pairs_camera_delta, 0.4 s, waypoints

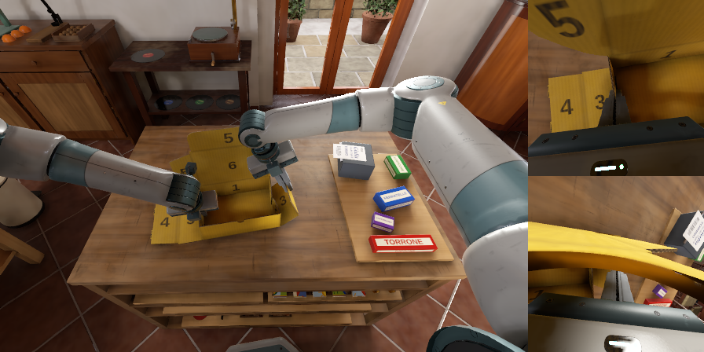R 74 34 753, 38 55 74, 91 -38 -17, 2. L -202 120 782, -7 32 94, 98 -14 12, 2. Base. Head -9 49. Camera 687, 0 -66 -75

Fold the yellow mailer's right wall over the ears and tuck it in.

R: position x=-37 y=-9 z=-20 rotation rx=-0.3 ry=-1.6 rz=+1.3 grip=-2 | L: position x=-2 y=+9 z=+8 rotation rx=-0.8 ry=-0.1 rz=+0.3 grip=-2 | base forward=+0 left=+0 turn_left=+0.0 | head pan=-0.1 tilt=-0.1
